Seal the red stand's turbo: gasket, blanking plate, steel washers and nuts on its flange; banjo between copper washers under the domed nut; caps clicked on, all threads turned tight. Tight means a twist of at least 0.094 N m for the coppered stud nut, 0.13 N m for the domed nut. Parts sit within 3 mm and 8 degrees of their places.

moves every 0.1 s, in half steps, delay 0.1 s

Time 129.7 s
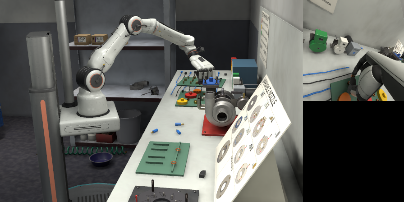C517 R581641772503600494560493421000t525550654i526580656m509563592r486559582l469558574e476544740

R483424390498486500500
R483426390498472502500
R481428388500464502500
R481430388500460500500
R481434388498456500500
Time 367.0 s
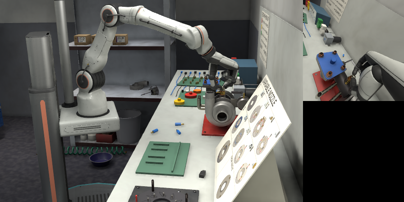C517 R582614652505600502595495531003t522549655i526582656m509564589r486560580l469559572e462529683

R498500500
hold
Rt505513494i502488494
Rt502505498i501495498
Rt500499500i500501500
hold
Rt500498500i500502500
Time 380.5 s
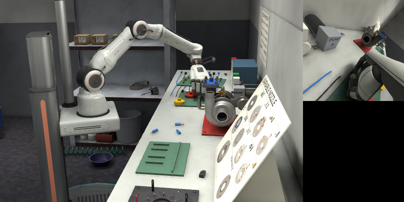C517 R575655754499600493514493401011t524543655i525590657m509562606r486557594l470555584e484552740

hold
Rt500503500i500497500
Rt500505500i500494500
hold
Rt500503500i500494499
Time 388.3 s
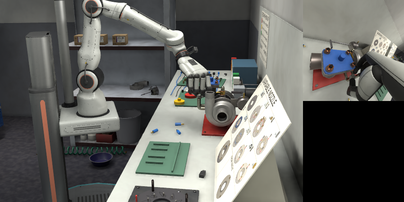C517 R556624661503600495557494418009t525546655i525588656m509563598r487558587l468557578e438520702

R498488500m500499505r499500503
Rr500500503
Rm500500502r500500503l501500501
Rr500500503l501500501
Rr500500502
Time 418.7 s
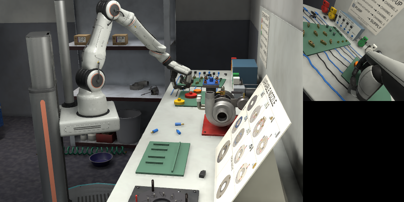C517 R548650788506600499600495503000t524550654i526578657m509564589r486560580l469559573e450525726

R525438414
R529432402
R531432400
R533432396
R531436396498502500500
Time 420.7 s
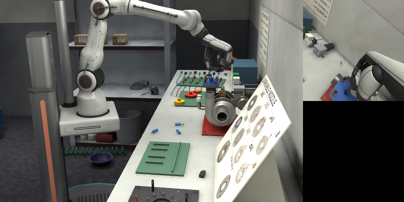C517 R584599674505600500600495501000t524550654i526578657m509564589r486560580l469559573e449522697

R535502382500502500500
R535512384
R535520384498502498500
R535526388
R531530402
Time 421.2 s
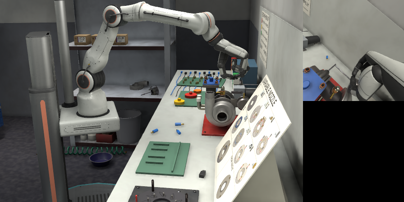C517 R595602639504600500600496500000t524550654i526578657m509564589r486560580l469559573e469534680

R521528426
R512518454
R506506478
R502502492
hold
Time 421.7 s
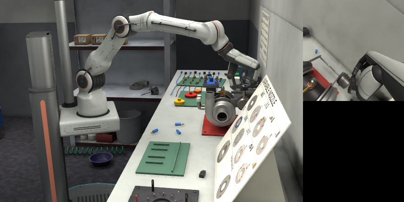C517 R599608624505600500600495500000t524550654i526578657m509564589r486560580l469559573e475540673

hold
hold
hold
hold
R496496504
R496496506
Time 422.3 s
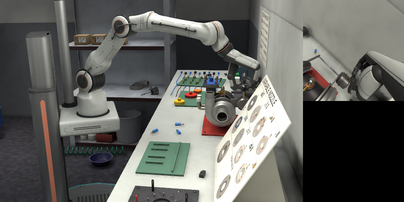C517 R600608624505600500600495500000t524550654i526578657m509564589r486560580l469559573e475540673

R496496506
hold
hold
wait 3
R498504502
R498510502
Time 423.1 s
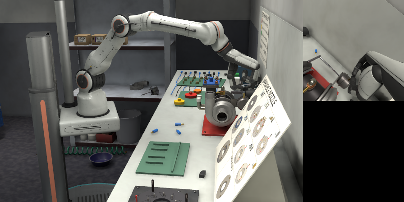C517 R599608624505600500600495500000t524550654i526578657m509564589r486560580l469559573e475540673

R498514500
R498514500
R498518500
R496518502
R496510502t502505498i501494496r499501499
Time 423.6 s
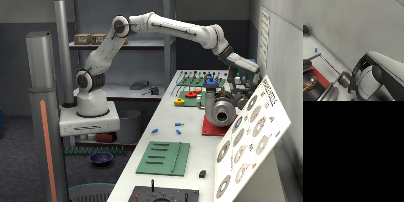C517 R600613624505600500600495500000t524550654i526578657m509564589r486560580l469559573e475540673

hold
hold
hold
Rt501504499i501496498
R498498502t500501500i500498500
Rt500499500i500501500
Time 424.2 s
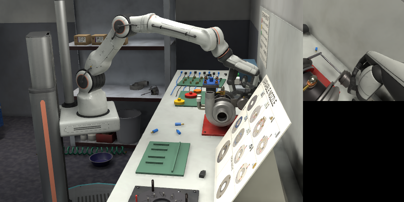C517 R600614624505600500600495499000t525550654i526578656m509564589r485561579l469559573e475540673

Rt500499500
Rt500498500i500502500
Ri500502500
hold
Ri499502500m500499502r500499502l500499502
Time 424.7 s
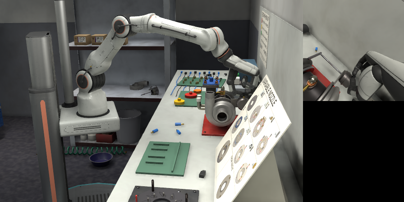C517 R600614624505600500600495500004t525548654i526581656m509564589r485561579l469559573e475540673

Rt500501500i499503500m500499508l500500504
R496492502m500497511r500497508l500499505
R496486500m500497507r500498506l502497508
R496480500t500501500m500498505
R498478500m500500503r500500503
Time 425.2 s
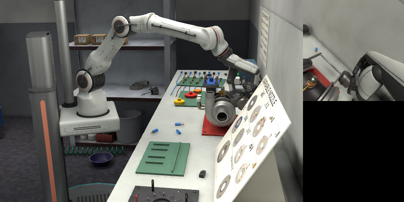C517 R599612624505600500600495500003t525549654i525584657m509560600r486558587l469556580e475540673

R498480502m500500503r500500503l500500503
R496486502m500501503r500500503
Rr500500503
Rm499501502r500500503l501500501
Rm499501502
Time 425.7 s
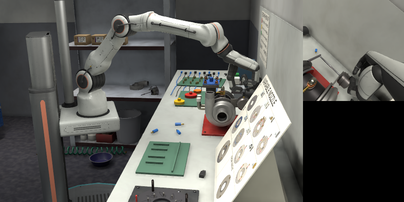C517 R599609624505600500600495500002t525549654i525584657m509561604r486558592l469556584e474540673

hold
Rt499503500i500497500m500501501
Rt500505500i501495500
Ri501495500
Rt500504500i500495500
Rt500503500i500495500
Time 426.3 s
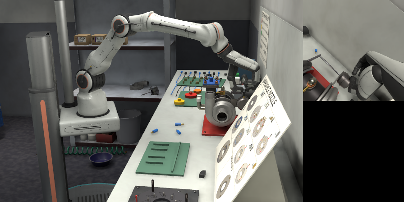C517 R599609624505600500600495500000t525554654i526580657m509562605r486558593l470556585e475540673

Rt500503500i501495500
Rt500503500i501495499
R498500502t500504500
R498504502t500503498i500496498m500500499l500500499
R498510502t501504497i501495497m500499495r500500496l501500496
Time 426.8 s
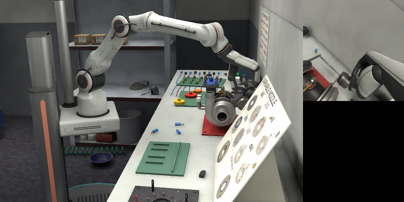C517 R599610624505600500600495500000t524557655i527575657m509562605r486558593l470556585e475540673

R498514500
R496520500t501509496i501490496m500500495r500500496l501501496
R496526502t502514494i502486493m500500495r500500496l501501496
R496528502r500501496
R498530502m500500496r500501496l500501497
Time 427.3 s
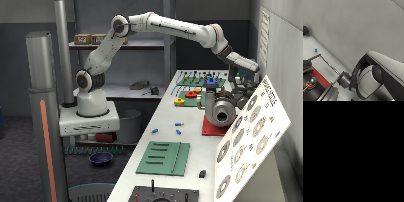C517 R600611624506600499600494499000t525558653i528573655m509561597r486557587l470557579e475540673

R498530502m500500496r500501496l500501497
Rm500500496r500501496l500501497
Rm500501496r500501496l500501497
Rl500501497
Rt501513494i499488494r499501498
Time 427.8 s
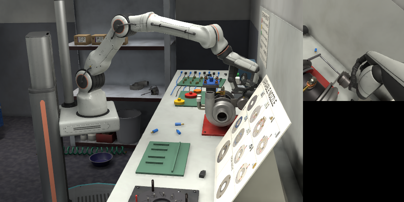C517 R599611624506600499600494499000t525558653i530573655m509562591r486559581l469559574e475540673

Rt500504498i498495497m500500503r500500502l501499502
Rt499485503i495513502m500500509r500498505l502496504
Rt498473505i493528505m500501511r500498511l501497510
Rt498471506i496528505m500500509
Rt499472507i496523504m500500507l500500506
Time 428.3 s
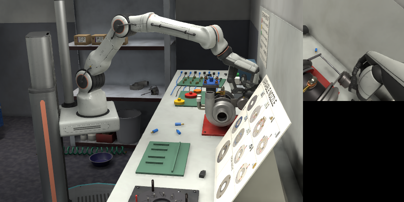C517 R600612624506600500600494499000t524552650i527583655m509562599r486557586l470555578e475540673

Rt499481505i498507500r500500503
Rt500498501i499501500r500500503l501500502
Rt500504500r500500502
Rt500505500i499498500
hold
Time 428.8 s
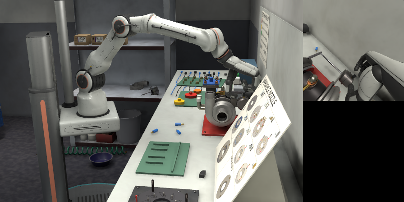C517 R599615624505600500600495499033t523528657i523603658m509562606r486557594l470555585e475540673

hold
R498494502
R496484500
R496472502
R494456506
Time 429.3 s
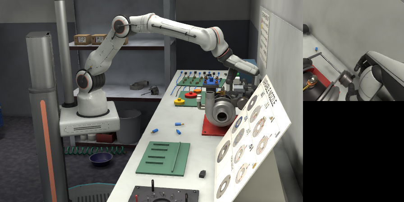C517 R599613624505600500600495500030t523531657i523602658m509562606r486557594l470555585e475540673

R492442516
R484434550
R479438588500502500500
R475454616
R473472624
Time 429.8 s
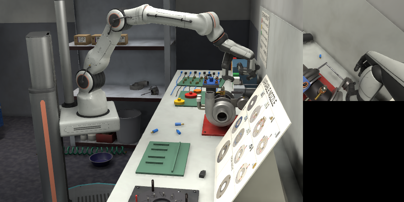C517 R596598638506600500600494498030t522531657i523602658m509562606r486557594l470555585e469534680

R473488628500500502500
R473496630
R473508628
R471516628502502502500
R473522628
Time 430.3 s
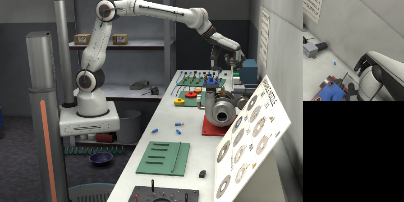C517 R590597672506600499600494498030t522531657i523602658m509562606r486557594l470555585e455524694

R475524624500500500500
R473532624500500500500
R473536624
R475542620502502500500
R475546620
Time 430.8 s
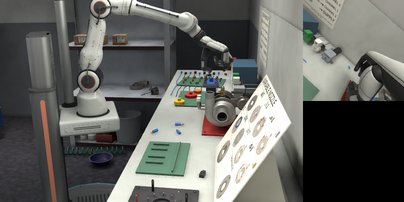C517 R583607710506600498600494496030t522531657i523602658m509562606r486557594l470555585e445521704

R475548618502502502500
R475550616
R475556616502502500500
R475558614
R477560610
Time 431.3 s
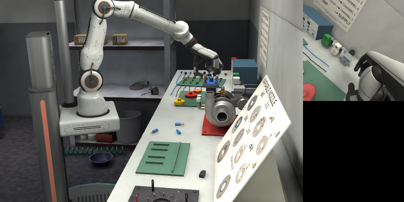C517 R577620738506600498600494494030t522531657i523602658m509562606r486557594l470555585e446521709

R477564610
R477566608502502500500
R477566606
R477566602
R479562594502500500500
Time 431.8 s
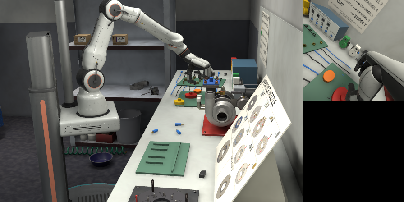C517 R571638769505600498600494493030t522531657i523602658m509562606r486557594l470555585e455525720

R483550570
R488532544
R494514520
R498504508
hold
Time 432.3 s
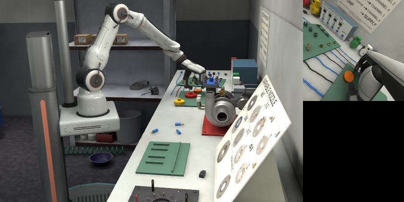C517 R568649783505600498600495493030t522531657i523602658m509562606r486557594l470555585e461530729

hold
hold
hold
R498498496
R498498494
hold
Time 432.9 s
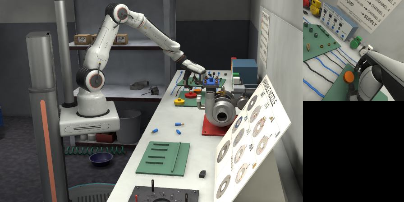C517 R568649783505600498600495493030t522531657i523602658m509562606r486557594l470555585e461530729

R500498496
hold
hold
hold
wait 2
R500512506
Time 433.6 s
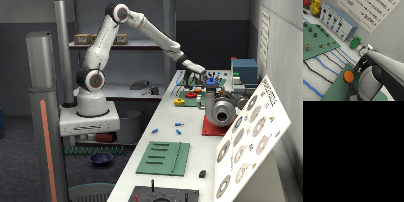C517 R569649783505600498600495493030t522531657i523602658m509562606r486557594l470555585e461530729

R504524514
R504528512
R502522504
hold
R498502496
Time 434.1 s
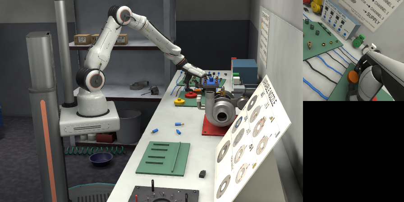C517 R570654785505600498600495493030t522531657i523602658m509562606r486557594l470555585e464533732

Rt501500500
hold
Rt501502498i501498498
Rt501505498i501495498
hold
Rt500503500i500495500
Rt499499501i500498499m500500499r500500499l500500499
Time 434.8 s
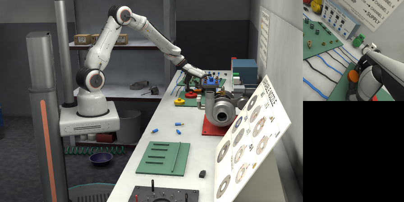C517 R570655785505600498600495493025t524534655i524599657m509562606r486557594l470555585e465533732

Rt500503500i501495498m500500496r500501496l500500497
Rt500507499i501492497m500499495r500500496l501500496
Rt501508498m500500495r500500496l501501496
Rt501510496i501491497m500500495r500500496l501501496
R498494498m500500496r500500496l501501496
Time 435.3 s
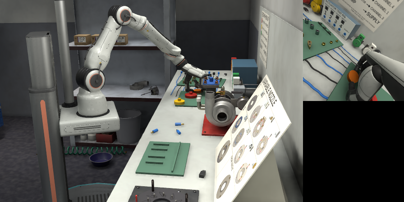C517 R570655785505600498600495493023t523534655i524596656m509562601r486557590l470556581e464533732

R498488498i501491498m500500496r500501496l500501497
R500480498m500500496r500501496l500501497
R500478498m500500496r499501496l500501497
R498480498m500500496r499501496l500501497
R498484498m500501496l500501497
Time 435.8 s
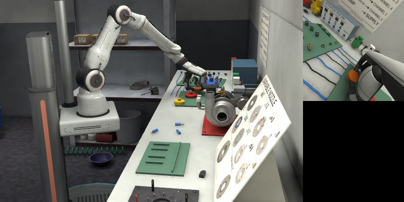C517 R570652785505600498600494493023t523535654i524597657m509562594r486558583l470558575e463532731

hold
Rm500502498r500502499l500501499
hold
hold
R498480478
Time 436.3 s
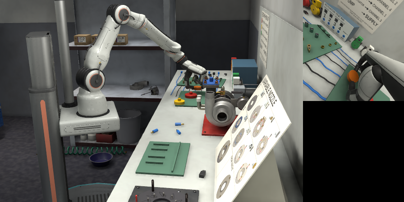C517 R570650785505600498600495493024t523535654i524597657m509564589r486560580l469559572e463532731

R496460454
R493440426
R493430408500502500500
R491424396
R487424392
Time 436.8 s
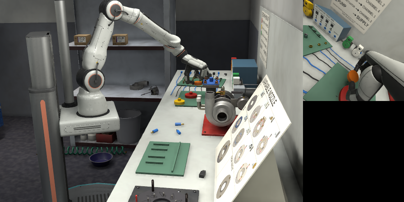C517 R568635765506600499600494493024t523535654i524597657m509564589r486560580l469559572e451524718

R485426388
R485428388
R483432386
R483436382
R483440382
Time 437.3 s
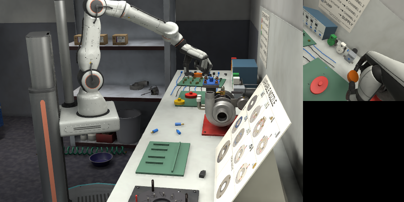C517 R565618739506600499600494493024t523535654i524596657m509564589r486560580l469559572e437520707

R483444380498502502500
R485448378
R485454378
R487460374
R489464372t502509498i502490496r499501499
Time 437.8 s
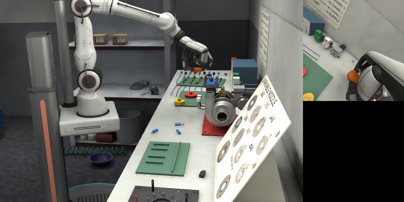C517 R560604706506600499600494492024t523535654i524596657m509564589r486560580l469559572e423519703

R493474370
R495482370
R499490368500502500500
R503498368
R509510370
